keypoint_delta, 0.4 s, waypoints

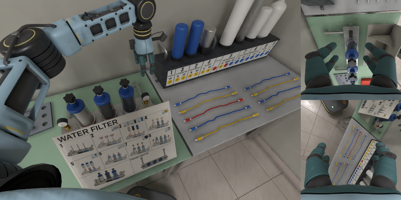R 500 247 130, -42 88 23, -70 -48 53, 112, tips 19 -66 131, 19 66 131, -19 66 131, -19 -66 131. L -27 383 467, 0 100 0, 32 0 -95, 65, tips 19 41 131, 19 -41 131, -19 -41 131, -19 41 131. Base. Head 14 53. Camera 1501, 0 80 60, 100 0 0

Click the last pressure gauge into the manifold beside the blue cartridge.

R500500500500500500500500501t500500500i500500500m500500500r500500500 L500492500501499496498499505t500500500m500500500r500500500 B500500500 E501500
